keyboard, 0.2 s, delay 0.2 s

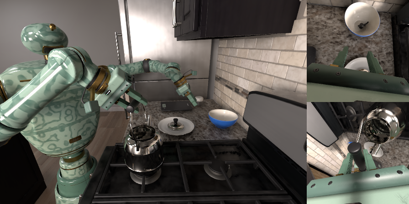R -52 172 425, 68 66 32, -72 68 13, 30. L 213 306 772, 56 82 -11, -20 0 -98, 51. Camera 1362, -2 36 93, 100 5 0

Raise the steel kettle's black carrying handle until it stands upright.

R> x1
